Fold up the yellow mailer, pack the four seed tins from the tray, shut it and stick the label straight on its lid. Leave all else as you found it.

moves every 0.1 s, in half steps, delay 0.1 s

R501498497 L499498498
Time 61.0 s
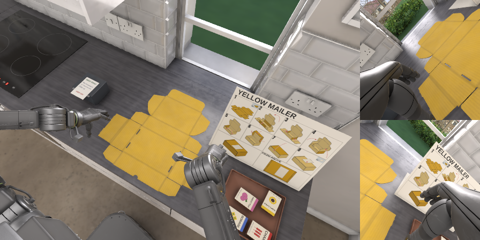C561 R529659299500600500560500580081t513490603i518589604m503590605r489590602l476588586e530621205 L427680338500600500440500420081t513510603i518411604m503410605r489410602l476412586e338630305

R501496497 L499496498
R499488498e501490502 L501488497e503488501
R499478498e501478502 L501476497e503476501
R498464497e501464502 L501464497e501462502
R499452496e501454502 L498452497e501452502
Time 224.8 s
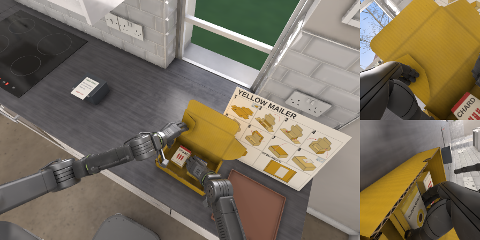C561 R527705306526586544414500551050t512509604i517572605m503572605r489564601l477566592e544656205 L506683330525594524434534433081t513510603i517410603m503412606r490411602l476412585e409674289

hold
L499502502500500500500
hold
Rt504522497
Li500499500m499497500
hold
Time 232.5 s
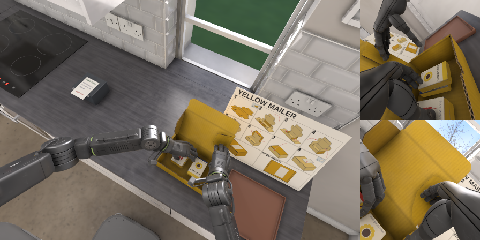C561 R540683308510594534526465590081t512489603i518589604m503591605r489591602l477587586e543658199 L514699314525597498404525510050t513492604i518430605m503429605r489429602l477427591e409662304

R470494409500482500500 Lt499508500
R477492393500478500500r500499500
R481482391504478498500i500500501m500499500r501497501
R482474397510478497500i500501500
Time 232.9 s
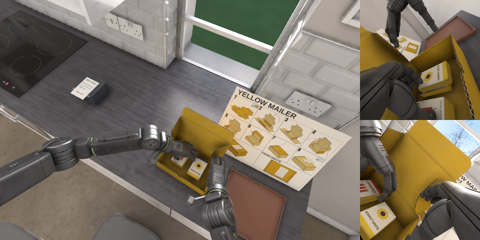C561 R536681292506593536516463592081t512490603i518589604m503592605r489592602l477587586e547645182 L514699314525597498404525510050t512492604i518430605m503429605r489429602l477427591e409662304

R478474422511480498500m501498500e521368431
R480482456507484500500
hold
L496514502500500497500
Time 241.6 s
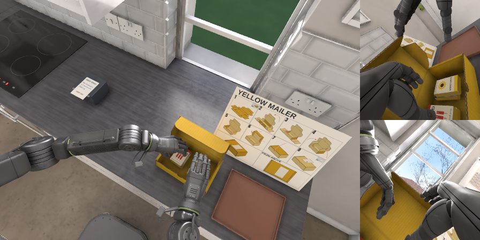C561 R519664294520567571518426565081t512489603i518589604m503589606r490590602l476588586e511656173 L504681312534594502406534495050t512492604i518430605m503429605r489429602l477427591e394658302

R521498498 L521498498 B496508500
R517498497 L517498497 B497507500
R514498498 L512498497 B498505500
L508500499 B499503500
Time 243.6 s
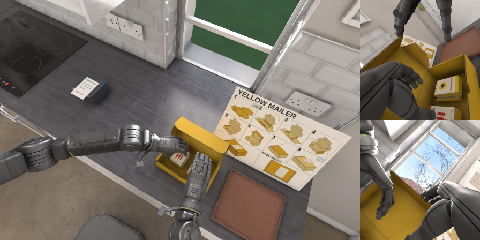C561 R520664294521567571518426565081t512489603i518589604m503589606r490590602l476588586e508655173 L505682312534594502406534495050t512492604i518430605m503429605r489429602l477427591e395657301

hold
hold
R489458520496504502500t500502501i500494502m500498500r500497500l500499501 L452490506501486497500t500497500i500503500m500502500r500502500l500504500e452512521
R483422540491508504500t500507501i500488501m500492499r500491500l501495503 L406480511503472492500t500495500i500506500m500508500r500508500l500506500e407536526
R480394559485510505500t500512501i500486501m500489500r500487500l501491504 L371474515504462489500t500495500m500505500r500505500l500506500
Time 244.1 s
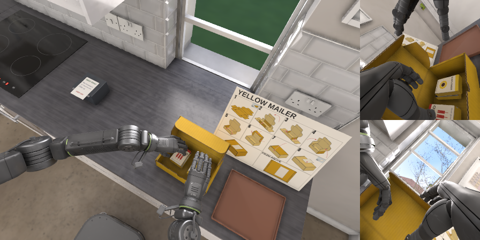C561 R519659297521568570520427565081t513491604i518583606m503586605r490586602l476586587e513652177 L499680313535594505407535489045t512490604i518432605m503432605r489432602l477431591e388659303

R484394568479514507500t500512501i500489500m500488500r500488500l500490504 L359472518503458488500t500495500i500505500m500505500r500505500l500506500
R502414580474516509500i500490499m500488500r500487500l500492503 L358472519503458488500t500496500i500505500m500504500r500504500e384564475
R518438590468518512500t500504499i500489500m500488500r500488500l500491502 L359472518504456489500t500496500
R530466598464516514500t500503498i500494500m500488500r500489500l500492501 L361474518504456489500t500499500i499500500m501500500
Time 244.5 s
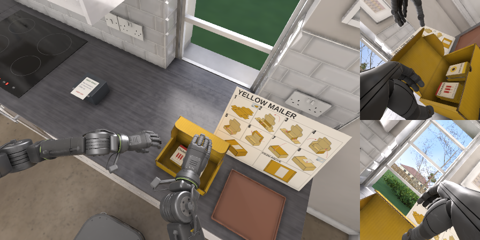C561 R519645310523579557531439573053t513504605i517568605m503571605r490570602l477574591e521646197 L476676316539591516415542469034t513484604i518439605m503438605r489438602l477436591e368670301

R536488600463514514500t500508499i500495500m500495500r500495500 L360474520505456491500t501491499i500504500m500502500
R537510593462510517500t500510500i500497500m500495500r500497500l500496500 L359476523506458489500t500499500i500501500m500501500
R536524580463506516500t500503500i500497500m500498500l500496500 L359480527506460489500t500494499i500503500m500503500
R523522553474504511500t501514499i500491499m500494499 L361486537508462488500t500502500i500499500m500501500
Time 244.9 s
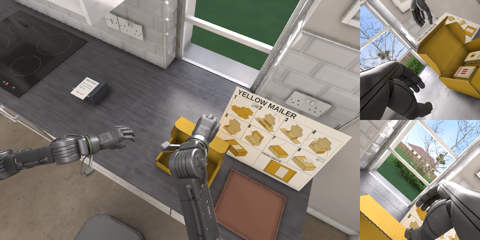C561 R526646325518592536541460582039t513512605i517563605m504563605r490564602l477567592e520645221 L453672321540587528428549450028t513480604i518441605m503440605r489438602l477437591e350676294

R511512526487502506500t500503500i500499500m500499500 L365492546510464489500m500499500
Rt500509499i500497500m500498500 L373502558512470488500t500503501m500499500
Rt500498500i500504500m500502500 L379510569514474487500e388478464
Rt500498500i500503500 L384518580517478488500e392472464
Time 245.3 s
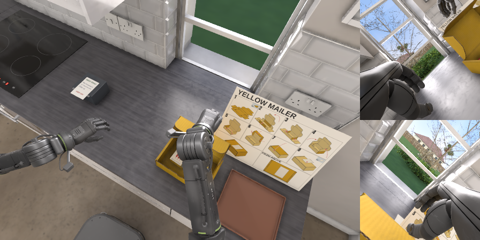C561 R527648328515594530542466584028t513519604i517559605m504561605r490563602l477565592e519644226 L432671330540582541442557441030t513482604i518440605m503439605r489438602l477437591e330675287

L389522586519480487500e407470462
L393526589519482487500
L395526590519484487500
L397526589519484487500
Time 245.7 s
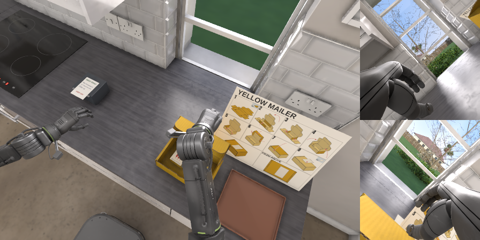C561 R527648328515594530542466584034t513516604i517562605m503563605r490563602l477565592e519644226 L414675346541574553453567442030t513482605i518440605m503439605r489438602l477437591e316670280

L397528589519484487500
L397528589519484487500
L397530589519484487500
L398532591520482485500
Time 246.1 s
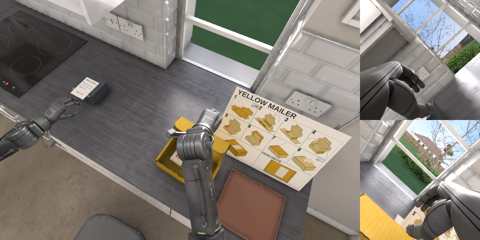C561 R527648328516594531542466584034t513516604i517562605m503563605r490563602l477565592e519644226 L397679362541565564463576446030t513482605i518440605m503439605r489438602l477437591e313672272

L404542589521482484500
L429570577525486482500
L459594560526490484500
L488582532519494489500
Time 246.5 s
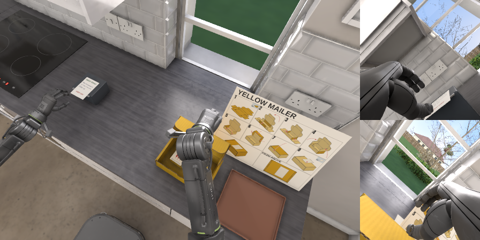C561 R527648328516594530542466584034t513516604i517562605m503563605r490563602l477565592e519644226 L383689377542551575475586455030t513482605i518440605m503439605r489438602l477437591e329683266

hold
L504516500
hold
hold
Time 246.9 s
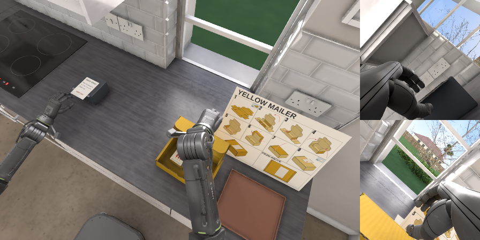C561 R527648328516594531542466584034t513516604i517562605m503563605r490563602l477565592e519644226 L383695378542547578477588459030t513482605i518440605m503439605r489438602l477437591e339686265

hold
hold
hold
L501498497
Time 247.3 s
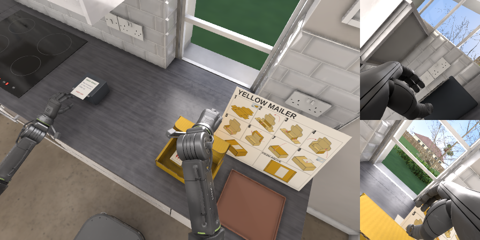C561 R527648328516594530542466584034t513516604i517562605m503563605r490563602l477565592e519644226 L383695378542547578478588459030t513482605i518440605m503439605r489438602l477437591e339686265

L501498497
hold
hold
R500522496491500504500 L503498507
R501546493484500509500 L508498518501502497500
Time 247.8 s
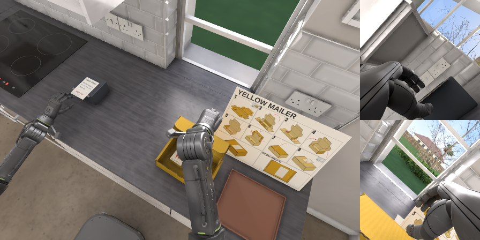C561 R527648328516594530542466584034t513516604i517562605m503563605r490563602l477565592e519644226 L383695378542547578478588459030t513482605i518440605m503439605r489438602l477437591e339686265

R498562490479500512500 L513498525
R495564489479500512500 L514498527
R491560484480500509500 L515498524
R488554479485500506500 L515498524
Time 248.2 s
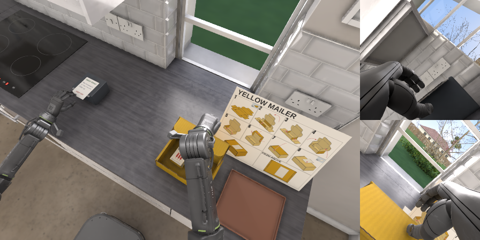C561 R527658326509598519544478587033t513517604i517562605m503563605r490563602l477565592e518646226 L386695383543546578478589459030t513482605i518440605m503439605r489438602l477437591e342686270

R481540467496500502500 L515498524
R473526455509500496500t500498501 L513498525
R468518447521500488500 L510496517
R466518443530500484500
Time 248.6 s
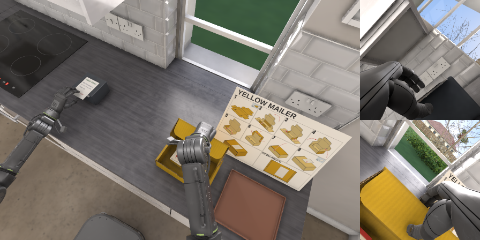C561 R523664321509598518544480587034t513516604i517563605m503563605r490563602l477565592e518649219 L388695387543546577478589459030t513482605i518440605m503439605r489438602l477437591e344685274

R465524441538500481500
R463530442541500480500
R463536442543500479500i500498500
R465542445543500479500e472538407 L499500498
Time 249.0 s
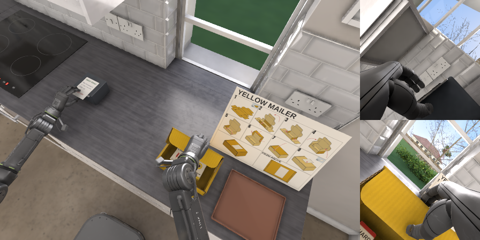C561 R518668312520590538541457580036t513516605i518564605m504564605r490563602l477565592e517654202 L388694388543546578478589459030t513482605i518440605m503439605r489438602l477437591e344685274

R467548449543498479500i500497500e459544413
R468550453543498479500t499500500m500498501
R470554456541498480500i500497500
R472556462539500480500
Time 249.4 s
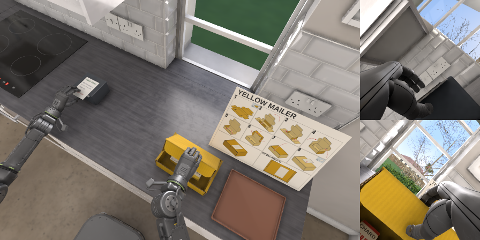C561 R514675305530575559535434567036t512515605i518564606m503563606r490563602l477565592e509663188 L388694388543546577478589459030t513482605i518440605m503439605r489438602l477437591e344685274

R477558468538500481500i500496499
R481556471535500480500t500502499m500498499e373582460
R485556476531500482500e379570475
R487552480526500484500t501503499e403552488
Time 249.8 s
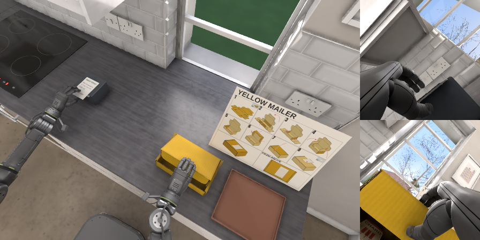C561 R511683300537557573526418550037t512514605i518563605m503563606r490563602l477565592e489676181 L389694388543546577478589459030t513482605i518440605m503439605r489438602l477437591e344685274

R490536487517500490500t501504500e439530496
Rt501505500i500498500m500498499r500495500l500495500e470514500
R497506497t501508499i500496499m500497499r500494500l500494500
hold
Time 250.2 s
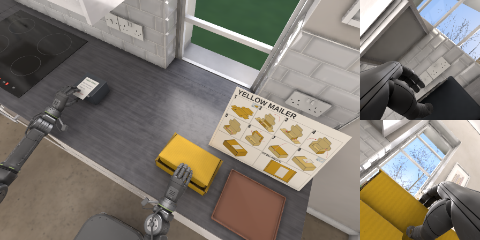C561 R509689299540547578522412542036t512514604i518563605m503563605r490562602l477563592e482680180 L388695388543546577478589459030t513482605i518440605m503439605r489438602l477437591e344685274

Rt501508499r500499500l500497500
Ri500496500m500497499r500499500
hold
Rt500504500i500497500m500498500l500499500
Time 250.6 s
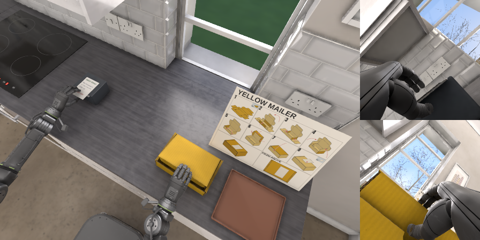C561 R509689299540547578522412542031t512518604i518561605m503561605r490561603l477559592e482680180 L388695388543546577478589459030t513482605i518440605m503439605r489438602l477437591e345685274

Rt500502500i500498500 L497500499
Rt500501500i500499500
Rm500499500
hold
Rt500501500i500499500 L499498498
Rt499500500
Ri499500500
R499500498493500503500t500501500i500500499 Lt500494500i500504500m500505500r500506500l500505500
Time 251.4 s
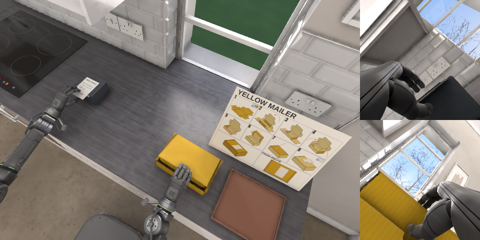C561 R509689299540547578522412542032t512516604i518562605m503561605r490560603l477558592e482680180 L388695388543546578478589459030t513482605i518440605m503439605r489438602l477437591e344685274

R498498495481500511500t500501500i501500500m500501500r500501500 L499498498499500503500
R497496493470500516500t500499500i501501500l500501500 Lt500494500i500504500m500505500r500506500l500505500
R494496492464498518500t500498500i500502500m500502500r500502500l500502500 Lt500495500i500504500m500505500r500506500l500505500
R493500490462498519500t500498500i500502500m500502500r500502500l500503500 Lt500496500i500504500m500505500r500506500l500505500
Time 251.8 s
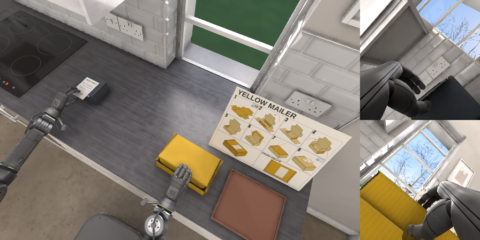C561 R509689298538558572527418551035t512515605i518563605m503563606r490562603l477558592e485678179 L388695388542547577477588459019t513476605i518444605m503445605r489445603l477442591e344685275

R493504490462498519500t500497500i500503500m500503500r500503500l500504500 Lt500495500i500504500m500505500r500506500l500505500
R493504488461500520500t500492500i500508500m500508500r500510500l500513500 Lt500495500i500504500m500505500r500506500l500504500
R493504488461500520500t500489500i499513500m500513499r500513499l500516499 Lt500495500i500504500m500505500r500506500l500504500
R492504486462500519500i499512500m500513499 Lt500495500i500504500m500505500r500506499l500504500
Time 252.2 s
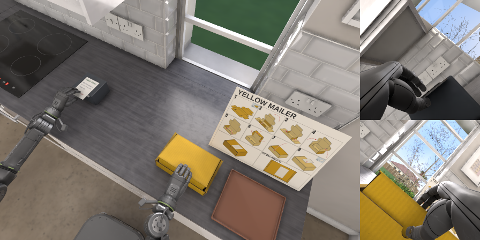C561 R508690296530576558535435567047t512510605i518570605m503570606r490569603l477568592e500668181 L388695388542547577477588459008t513470605i518449605m503451605r489452603l477448591e344685275

R493504488464498518500i500505500m500507499 L499500498t500495500i500505500m500505500l500504500
R493504488468498516500i500499500m501500500r500501500 Lt500494500i500505500r500501500l500504500
R496504491470500516500i500496500m500497501 Lt500500499i500505500m500500499l500504500
R495508493470500516500m500496501 Lt500496499m500502499r501501500l500505500
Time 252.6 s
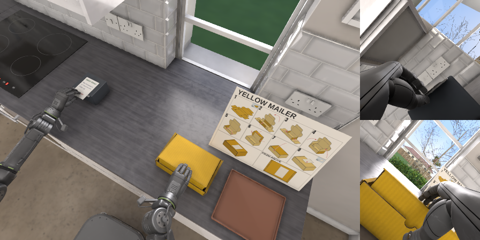C561 R507691294521589541540454579064t512503605i518579605m504579605r490577602l477577591e508662184 L388694387542547577477588459002t513468606i518454606m503454606r489455603l477453592e344685274

R496510495468500516500i500496500m500496500 Lt501489496i500504498m500504498r501503499l500505500
R496516495472500515500i500496500m500496500 Lt501482494i499506497m500506498
R498520495481500511500m500496500 Lt502479492i499509496m501507497r500504498
R498524495m500496500e505498507 Li499510496m501508497
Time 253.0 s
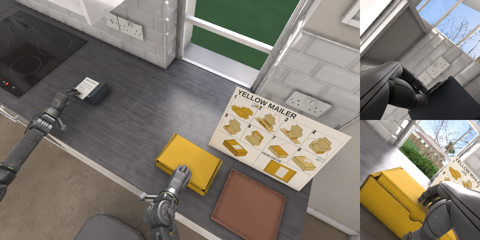C561 R506693293513596525544471585061t512503604i517575605m503577605r490576602l477577591e511660189 L388694387542547577477588459000t513464604i518454606m503453606r490455603l477458592e344685274

R497528497i500501500 Lt502484493m501509496r501506497
R497522499
R497514499m500497500 Lr501505498
hold
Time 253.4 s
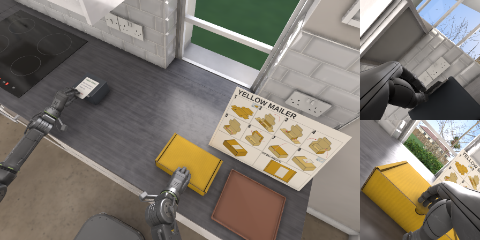C561 R506697292512596523544474586060t512503604i517575605m503576605r490576602l477577591e511660189 L388694387542547578477588459000t513464604i518454605m504454606r489455603l477458592e344685275

hold
hold
R494472496496492502500t501505500i500494500m500494501r500495500l500493501 L500502500t503475488i499515493m500511495r501506497
R485440491495482502500 L499498498t505468481i498519490m500513493r501507497
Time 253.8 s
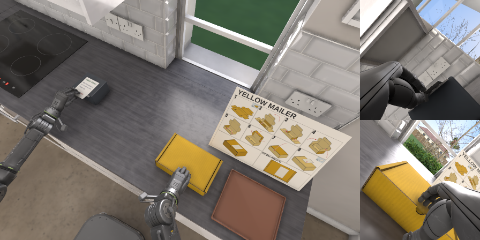C561 R505697292512596524544473586061t512503604i517576605m503577605r490576602l477577591e511660188 L388694387542547578477588459000t513464604i518454605m504454606r489455603l477458592e344685275

R475424487494470501500i500494500m500495500r500495500 L498488496
R466432482492462501500t500504500i500496500m500496500r500496500 L498478495r501507497
R461446480491456500500t500504500m500499500 L498464495t506468480
R459452477491454500500t501516498i500492499m500496499r500498500 L498450495499498498500l500501500
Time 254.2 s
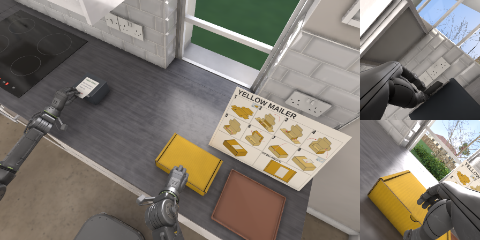C561 R501686290508597521528477593047t513509604i517568605m503569605r490570602l477570592e518650187 L388692388542547577477588459000t513463604i519456605m501456605r489457602l477458592e341684274

R459454477492454501500t500502500i500499500m500499500 L499442498
R460456478492452501500i500502500 L502436504t504470481i497520489m503511494r500501500
R459456481492452501500i500504501 L505428511
R459456481492452501500 L509420511
